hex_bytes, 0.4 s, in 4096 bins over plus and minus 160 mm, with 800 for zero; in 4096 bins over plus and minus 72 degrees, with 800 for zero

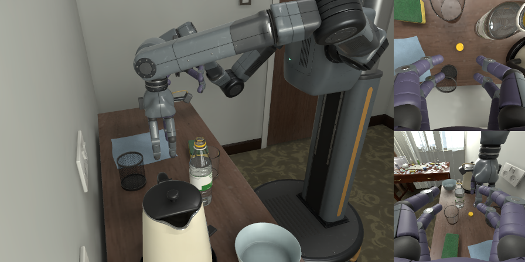R -53 355 935, 20 29 -94, -98 0 -20, 84, tips 22 -52 176, 22 51 176, -22 51 176, -22 -52 176. L -115 480 780, 0 100 0, 21 0 -98, 70, tips 22 45 176, 22 -44 176, -22 -44 176, -22 44 176. Camera 640, -2 49 87, 100 3 0

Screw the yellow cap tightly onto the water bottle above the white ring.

63F7FF88680080080070D8008008008008008008008008008008008008017FF9CF80080080089D800800800800800800800800800800800800
